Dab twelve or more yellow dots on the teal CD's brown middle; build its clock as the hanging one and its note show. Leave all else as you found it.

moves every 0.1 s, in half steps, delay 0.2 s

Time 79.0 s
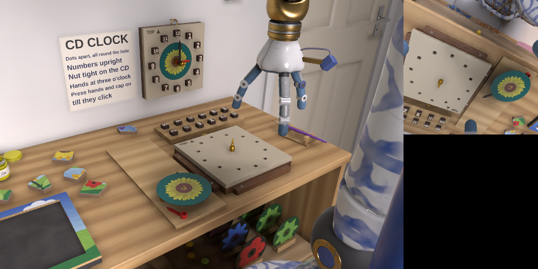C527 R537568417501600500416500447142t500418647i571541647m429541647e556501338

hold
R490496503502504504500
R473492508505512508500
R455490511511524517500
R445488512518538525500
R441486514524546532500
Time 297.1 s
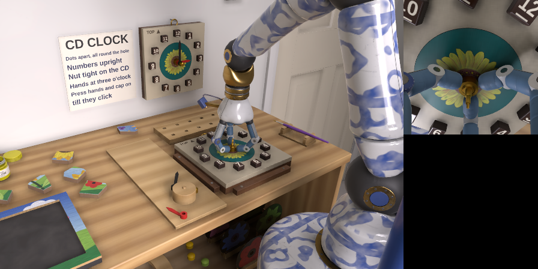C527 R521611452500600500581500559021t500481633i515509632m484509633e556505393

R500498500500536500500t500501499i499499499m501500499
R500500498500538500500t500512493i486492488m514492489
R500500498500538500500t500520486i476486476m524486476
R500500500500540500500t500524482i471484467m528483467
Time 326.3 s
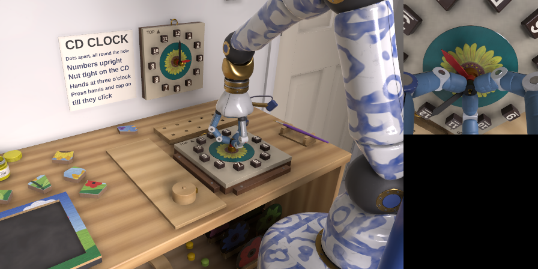C527 R520607451501600500440501420010t500486632i511506631m489505631e553505387

hold
hold
Rt500502499i497498499m503498498
Rt500501500i499500500m501500500
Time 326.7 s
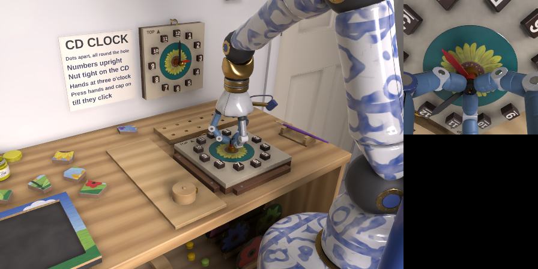C527 R520606451501600500440501420010t500486632i511506632m489505632e553505387

Rt500499500i501500500m499500500
Rt500498500i501501500m499501500
Rt500498499i502501499m498501499
Rt500498500
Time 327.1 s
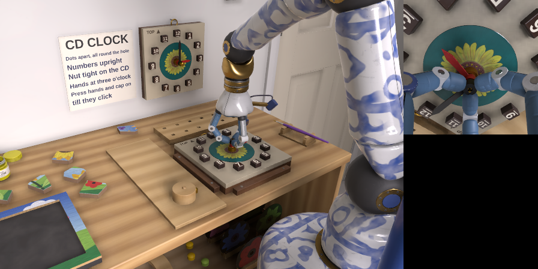C527 R520606451501600500440501420012t500485632i512507632m488506632e553505387

Rt500498500i502501500m498501500
Rt500499500m498502500
R502496500m498502501
R502488502i501501501
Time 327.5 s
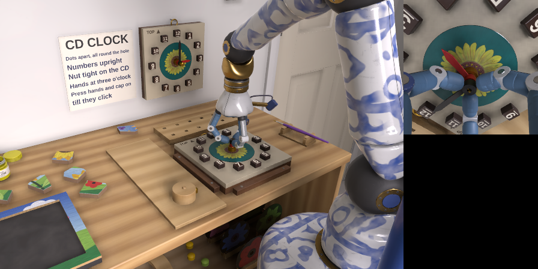C527 R520607451501600500440501420016t500483632i514508632m487507632e553505387

R502484502t500500501
R500490500
hold
hold
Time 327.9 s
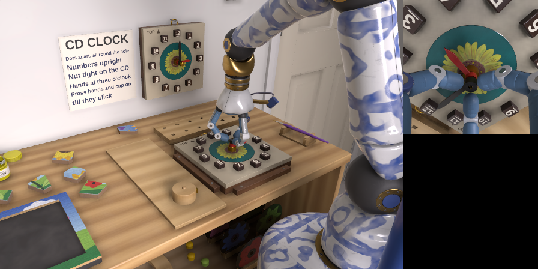C527 R521605451501600500440501420019t500482632i515508632m485509632e554505387

hold
Rt500505500i496498500m504498500
Rt500506497i493496496m507496496
Rt500501500i499499500m501499500
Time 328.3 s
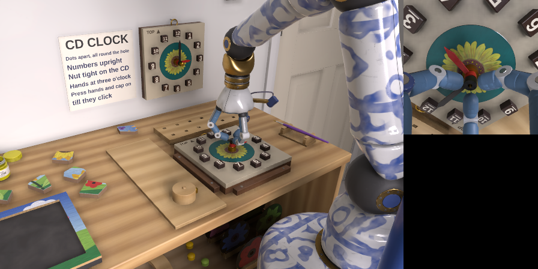C527 R520604451501600500440501420019t500482633i515509633m485509632e554505387

Rt500502498i497498498m503498498
Rt500509495i489493492m511494493
Rt500515490i481489484m518490484
Rt500516489i480488482m518490484
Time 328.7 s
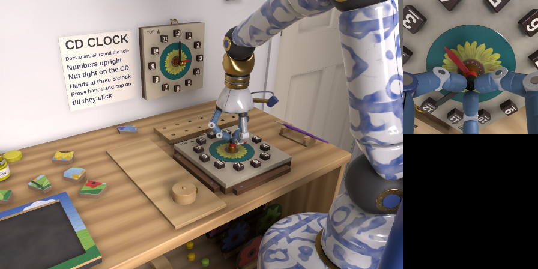C527 R520604451501600500440501420011t500486632i511506631m489506631e554505387

Rt500514490i482489485m510494492
Rt500498502i504501504m493505506
hold
Ri505502504
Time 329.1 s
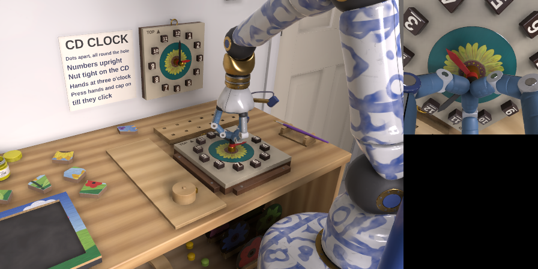C527 R521604451501600500440501420000t500490630i506504628m496501627e554505387

hold
Ri505503504
R500500500
Ri506504505
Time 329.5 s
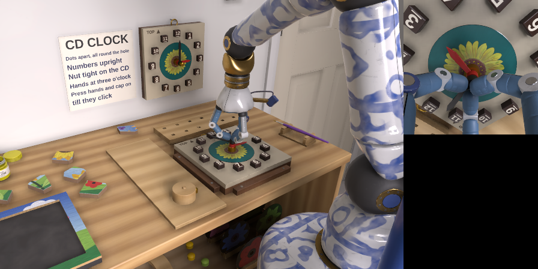C527 R520604451501600500440501420006t500488632i507504629m490506632e554505387

Ri506504505
Ri502501501
Ri501501501
hold
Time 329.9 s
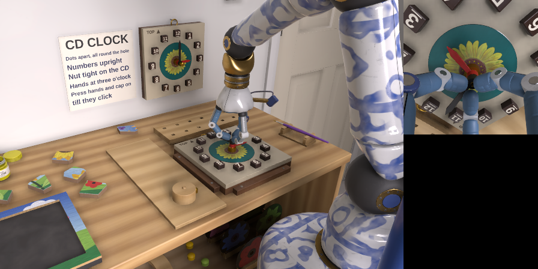C527 R520604451501600500440501420009t500487633i511506633m489506632e554505387

hold
hold
hold
hold
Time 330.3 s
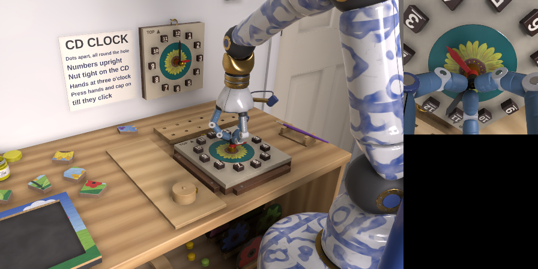C527 R520604451501600500440501420010t500487633i511507633m489506632e554505387

Ri500500501
hold
hold
hold
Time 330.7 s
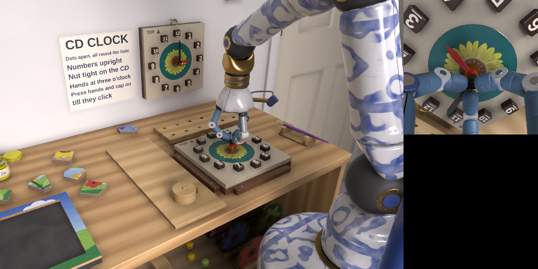C527 R520604451501600500440501420010t500487633i511507633m489506632e554505387

hold
Ri501500500
hold
hold
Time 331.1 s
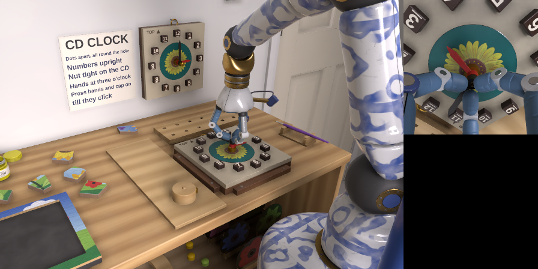C527 R520604451501600500440501420009t500487633i511506633m489506632e554505387

hold
hold
hold
R500498500t500495500i505503501m495503501
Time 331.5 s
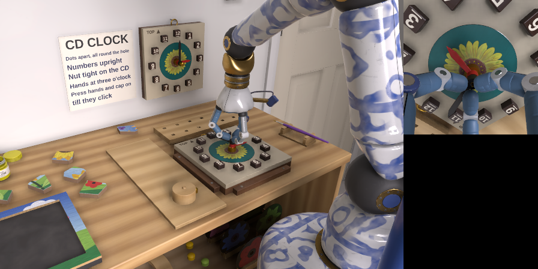C527 R520604451501600500440501420009t500487633i511506632m489506632e554505387

R500496500500498500500i506503501
R500496500500486500500i505503500
R500500498500474500500i502501500m498501500
R500504498500470502500i500500499
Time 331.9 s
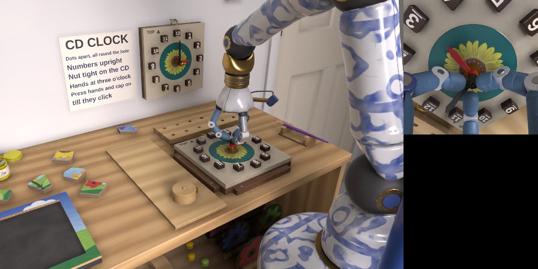C527 R520604451501600500440501420017t500484633i514508633m486508633e555504387

R500508500500476502500
R500510500500486500500i499500500
R502510500
R502508500
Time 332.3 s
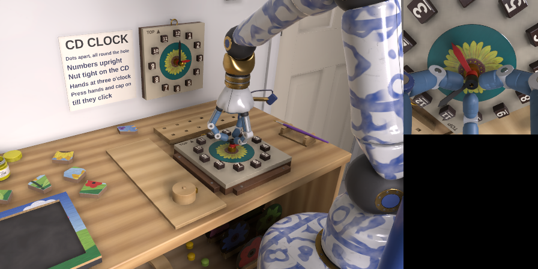C527 R520604451500600500456500410020t500482633i516509632m484509633e555504387

R500506500
hold
hold
hold
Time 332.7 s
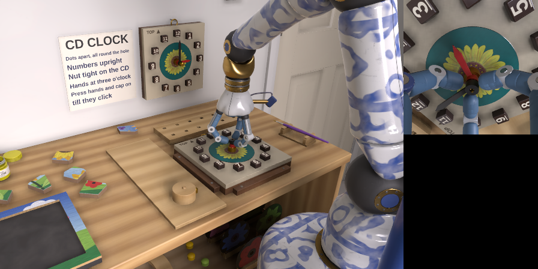C527 R520606451500600500458500409020t500482633i516509633m484509633e554505388

Rt500505500i496497500m505497500
hold
Rt500505500i495497500
Rt500504500i499500499m505497499
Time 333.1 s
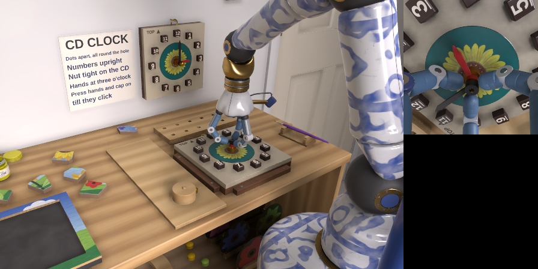C527 R520606451500600500458500409018t500483633i515509633m485508633e554505388

Rt500500499i497499498m503499498
Rt500502498i495497496m505497496
Rt500502497i494496496
Rt500502498i496497497m503498497
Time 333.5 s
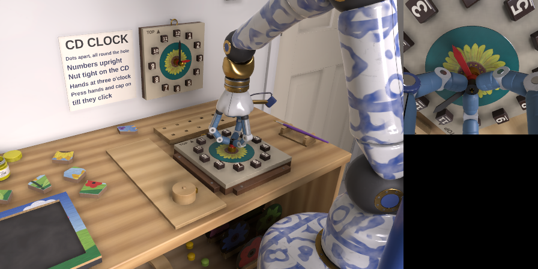C527 R520606451500600500458500409012t500487633i513508633m489507634e554505388

hold
hold
hold
hold
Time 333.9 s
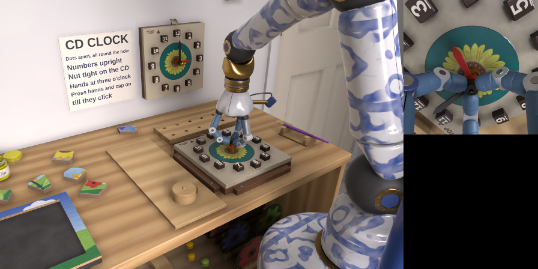C527 R520606451500600500458500409011t500487632i512507633m489506632e554505388

R500500500500512500500
R502502500500524500500m504498498
R502502500500530500500i496498497
R500502500500528500500
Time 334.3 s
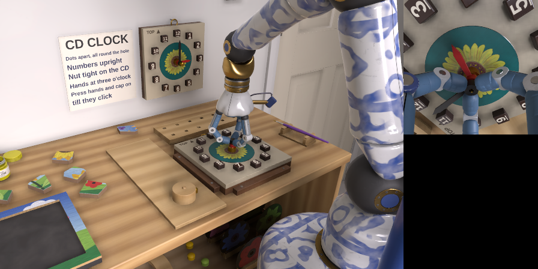C527 R520606451500600500455500411011t500487632i512507632m489506632e554505388

R500500500500518500500
hold
hold
Ri497498498m503499498
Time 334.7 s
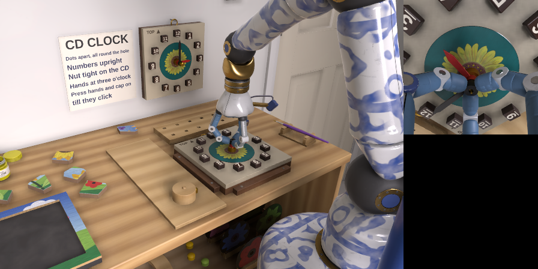C527 R520607451500600500439500420011t500487632i512507632m489506632e554505387

Rt500501500i499499500m501499500
Rt500499500i501500500m499500500
Rt500498500i501501500m499501500
Rt500498500i502501500m498501500
